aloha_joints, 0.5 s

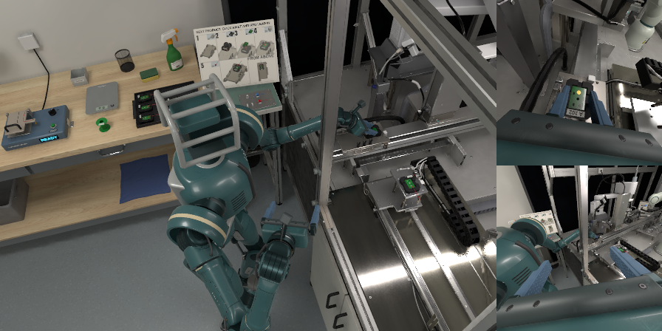R joints 57 42 -2 120 -57 85 -18, 327 -142 432, 3 96 -28, 99 1 15, 110. L joints 8 32 20 100 -164 66 15, 518 545 62, 70 37 -61, 47 -88 1, 36. Torso joints 476. Base. Camera 450 -717 1368, -24 58 -78, 96 27 -9
[0.143, 0.551, 0.353, 1.749, -2.854, 1.152, 0.269, 0.33, 1.002, 0.736, -0.031, 2.098, -0.998, 1.483, -0.315, 1.00, 0.476, 0.000, 0.000, 0.000]

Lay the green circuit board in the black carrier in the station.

[0.126, 0.582, 0.395, 1.823, -2.824, 1.238, 0.280, 0.26, 1.003, 0.737, -0.031, 2.099, -0.997, 1.483, -0.313, 1.00, 0.476, 0.000, 0.000, 0.000]
